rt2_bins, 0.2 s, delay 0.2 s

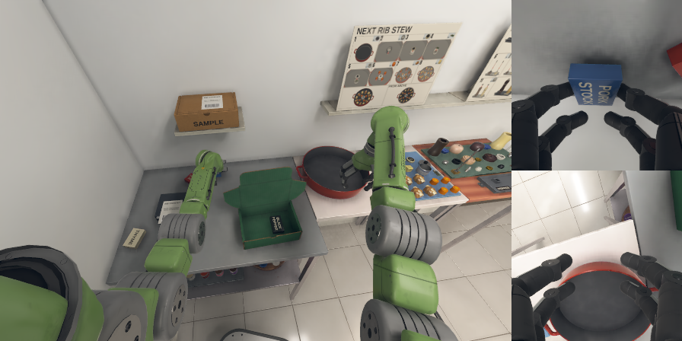R 639 -258 199, 0 0 -100, -3 100 0, 53, tips 18 -34 146, 18 35 147, -18 36 146, -18 -35 146. L 767 336 43, 61 21 -77, -33 94 0, 42, tips 18 27 147, 18 -31 147, -18 -18 144, -18 17 144. Base. Camera 116 15 752, 68 12 -72, 18 -98 0

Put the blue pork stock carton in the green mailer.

0 128 128 128 128 128 128 147 128 128 128 128 128 128 128 128 128 128 128 128 97 128 141 125 140 129 200 128 126 127 128 130 128 128 130 127 128 126 127 128 128 128
